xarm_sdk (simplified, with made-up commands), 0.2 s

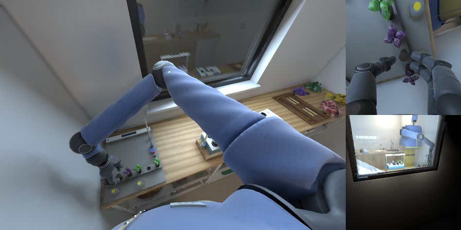R 429 267 105, 0 0 -100, -96 27 0, 37, tips 0 -30 177, 15 29 178, -15 29 178. Base. Camera 135 -17 885, 66 -14 -74, -21 -98 0
arm.set_servo_cartesian([429.5, 266.9, 104.9, 179.8, -0.3, -105.6])
arm.set_gripper_position(204)
arm.move_thumb(0.0, -30.3, 176.9)
arm.move_index(15.2, 28.8, 178.1)
arm.move_middle(-15.2, 28.9, 178.2)
base.move(0.0, 0.0, 0.0)

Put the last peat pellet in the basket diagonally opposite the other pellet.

arm.set_servo_cartesian([429.5, 266.8, 98.0, 179.8, -0.3, -105.6])
arm.set_gripper_position(202)
arm.move_thumb(0.0, -30.2, 176.9)
arm.move_index(15.2, 28.9, 178.0)
arm.move_middle(-15.2, 29.0, 178.2)
